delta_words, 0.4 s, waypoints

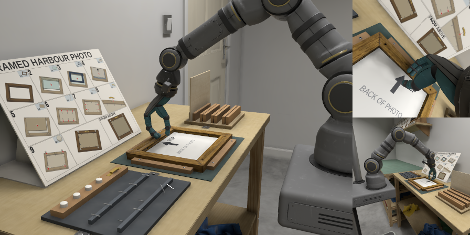R -43 313 943, 32 94 -14, -86 35 38, 22, tips 13 22 104, 18 57 105, 4 57 105. Base. Camera 352, 0 27 96, 100 0 0

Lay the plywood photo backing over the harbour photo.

R right 3 up 41 away 16 tipaway 1 tipleft 3 close 6t500504500i500497500m500496500 B500500500
